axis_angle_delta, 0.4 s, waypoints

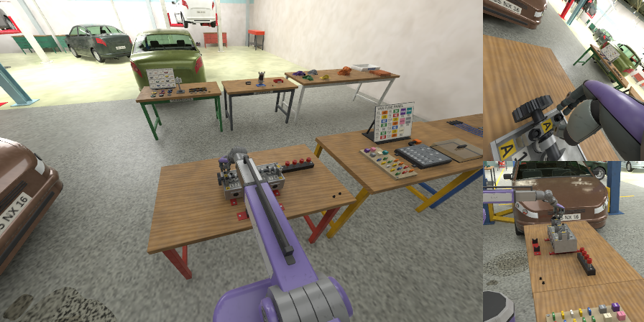R 750 77 191, 1 0 -100, 85 52 1, 22, tips 15 29 122, 24 66 123, 6 66 123, -9 31 78, -18 32 70. Base. Camera 38 151 905, 72 -18 -67, -25 -97 0

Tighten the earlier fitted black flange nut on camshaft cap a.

position: 0.0 0.0 -0.4; rotation: 0.27 0.48 -0.84 0.7; gripper: 1.7; thumb: 0.0 0.4 0.0; index: 0.0 -0.5 -0.1; middle: 0.0 -0.4 0.0; ring: 0.0 0.0 -0.1; little: 0.0 0.0 0.0
base: 0.0 0.0 0.0
